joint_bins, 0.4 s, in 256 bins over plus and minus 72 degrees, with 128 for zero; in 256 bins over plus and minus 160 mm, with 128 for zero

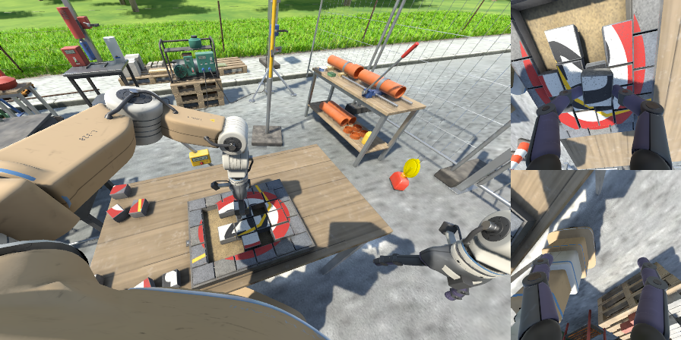R joints 107 46 -118 127 -70 0 -94, 308 -298 1007, 0 0 -100, -14 -99 0, 126, tips 0 -74 146, 0 74 147. L joints 87 21 -108 91 -71 -3 8, 390 193 933, -1 0 -100, 88 48 -1, 40, tips 0 31 146, 0 -26 146. Torso joints 616. Base. Camera 92 27 1485, 64 24 -73, 35 -94 0

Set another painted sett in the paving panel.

128 128 128 128 128 128 128 255 128 128 128 128 128 128 124 104 126 89 130 137 129 51 128 128 128 128 128 128 128 128 128 128
